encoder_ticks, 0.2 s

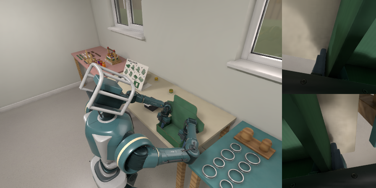R joints 64 18 -77 61 -101 98 -139, 478 -123 824, -35 -1 -93, 1 -100 1, 11. L joints 74 19 -97 61 -84 87 -139, 480 127 824, -35 1 -94, -1 -100 0, 14. Torso joints 425. Base. Camera -149 -639 1829, 43 71 -55, 82 -56 -8
2771,2250,1173,2739,904,3158,471,11,2886,2262,945,2742,1091,3041,470,14,425,0,0,2048

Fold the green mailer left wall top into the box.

2768,2230,1173,2688,916,3167,446,30,2876,2240,944,2692,1105,3061,443,30,424,0,0,2048
